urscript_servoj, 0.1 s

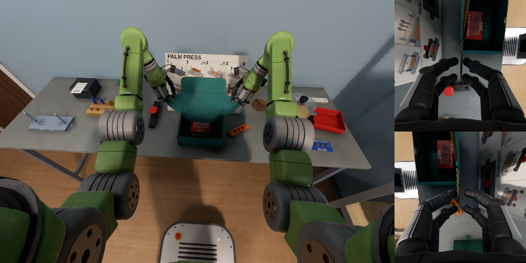R joints 4 37 55 19 79 -145 62, 648 -148 190, 0 34 -94, 100 -1 0, 11, tips 18 -12 147, 18 15 146, -18 13 147, -18 -13 147. L joints 5 39 50 24 83 -149 65, 651 158 190, 0 -33 -94, -100 1 0, 8, tips 18 12 147, 18 -11 147, -18 -13 147, -18 12 147. Torso joints 614. Base. Head 3 54. Camera 108 4 690, 58 3 -82, 5 -100 0
servoj([0.0639, 0.6466, 0.9653, 0.3400, 1.3815, -2.5290, 1.0876]) # right
rq_move(232) # right
set_thumb([0.018, -0.012, 0.147]) # right
set_index([0.018, 0.015, 0.146]) # right
set_middle([-0.018, 0.013, 0.147]) # right
set_ring([-0.018, -0.013, 0.147]) # right
servoj([0.0786, 0.6799, 0.8713, 0.4251, 1.4431, -2.6084, 1.1270]) # left
rq_move(240) # left
set_thumb([0.018, 0.012, 0.147]) # left
set_index([0.018, -0.011, 0.147]) # left
set_middle([-0.018, -0.013, 0.147]) # left
set_ring([-0.018, 0.012, 0.147]) # left
set_torso([0.614])
set_base([0.000, 0.000, 0.0000])
set_head([0.0520, 0.9495])

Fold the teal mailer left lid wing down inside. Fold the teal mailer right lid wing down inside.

servoj([0.0466, 0.6380, 0.9635, 0.3491, 1.3690, -2.5114, 1.0903]) # right
rq_move(249) # right
set_thumb([0.018, -0.007, 0.147]) # right
set_index([0.018, 0.011, 0.146]) # right
set_middle([-0.018, 0.008, 0.147]) # right
set_ring([-0.018, -0.008, 0.147]) # right
servoj([0.0634, 0.6721, 0.8701, 0.4331, 1.4323, -2.5923, 1.1292]) # left
rq_move(255) # left
set_thumb([0.018, 0.007, 0.147]) # left
set_index([0.018, -0.005, 0.147]) # left
set_middle([-0.018, -0.007, 0.147]) # left
set_ring([-0.018, 0.006, 0.147]) # left
set_base([0.000, 0.000, -0.0001])
set_head([0.0499, 0.9503])
